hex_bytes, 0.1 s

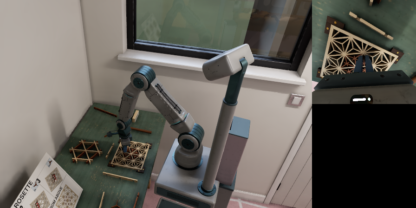R -138 1187 1117, -1 100 1, -31 -1 95, 7. Base. Camera 2064, 3 59 80, 100 -5 0

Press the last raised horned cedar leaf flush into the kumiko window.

7E77FD7DB800800800EB9800800800
